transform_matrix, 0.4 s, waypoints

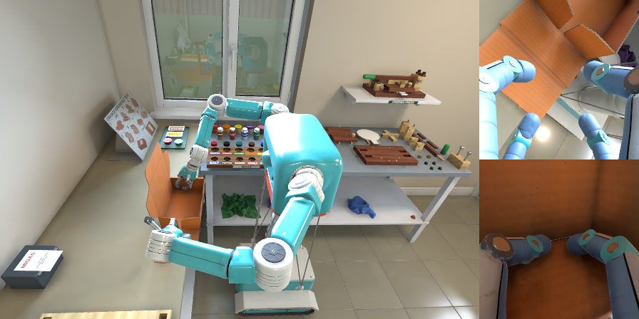R 534 -62 31, 44 0 -90, 65 -69 31, 17, tips 0 -18 122, 18 0 123, 0 13 123, -12 0 122. L 495 332 145, 3 -69 -72, 2 -72 69, 55, tips 0 34 123, 34 0 123, 0 -34 123, -34 0 123. Base. Camera 331 896 877, -7 -81 -58, -100 4 5
right matrix: 0.625 0.649 0.435 0.534 0.720 -0.694 0.001 -0.062 0.303 0.312 -0.900 0.031; gripper: 0.017; thumb: 0.000 -0.018 0.122; index: 0.018 0.000 0.123; middle: 0.000 0.013 0.123; ring: -0.012 0.000 0.122
left matrix: 0.999 0.022 0.028 0.495 0.035 -0.724 -0.689 0.332 0.005 0.690 -0.724 0.145; gripper: 0.055; thumb: 0.000 0.034 0.123; index: 0.034 0.000 0.123; middle: 0.000 -0.034 0.123; ring: -0.034 0.000 0.123
base: 0.000 0.000 0.000

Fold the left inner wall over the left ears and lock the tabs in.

right matrix: 0.699 0.696 0.163 0.517 0.707 -0.707 -0.012 -0.060 0.107 0.123 -0.987 0.071; gripper: 0.044; thumb: 0.000 -0.028 0.123; index: 0.027 0.000 0.123; middle: 0.000 0.028 0.123; ring: -0.027 0.000 0.123
left matrix: 0.999 0.022 0.029 0.494 0.035 -0.723 -0.689 0.332 0.006 0.690 -0.724 0.145; thumb: 0.000 0.035 0.123
